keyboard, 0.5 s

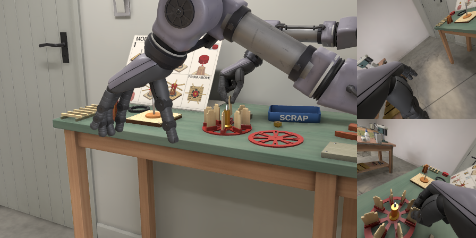R 153 292 1334, -11 94 -33, -95 -1 30, 0, tips 15 40 124, 21 53 125, 5 53 125, -12 43 56, -28 40 50. L -66 201 694, 0 100 0, 85 0 -53, 96, tips 15 12 123, 26 -106 124, 5 -106 125, -16 -106 122, -40 -102 103. Base. Camera 1190, -1 25 97, 100 3 0

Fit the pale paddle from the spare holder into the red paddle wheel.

R> d2 f10 s1 i2 q2 j2
